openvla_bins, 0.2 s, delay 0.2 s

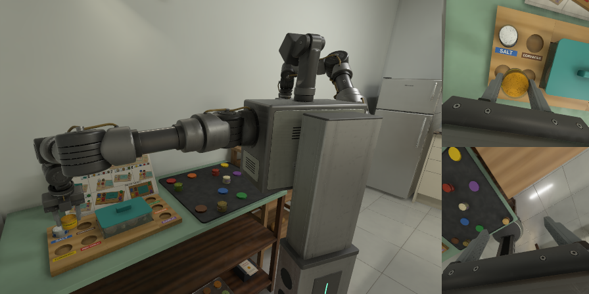R 371 -170 1319, -3 95 30, 95 -7 31, 110. L -538 256 781, -15 88 46, 80 -16 57, 49. Base. Camera 1402, 3 -95 -30

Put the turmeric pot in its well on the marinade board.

128 128 128 128 128 128 255 126 142 130 128 128 128 85 128 128 128
